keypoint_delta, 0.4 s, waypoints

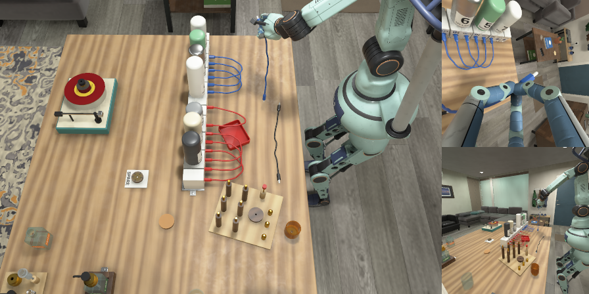R 152 1086 1151, -34 66 67, 62 -38 69, 0, tips 0 -7 146, 4 2 141, -7 6 146. Base. Camera 1469, 0 87 50, 100 0 0

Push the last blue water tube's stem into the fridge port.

R500500500t500513492i494497497m515490488 B493484500
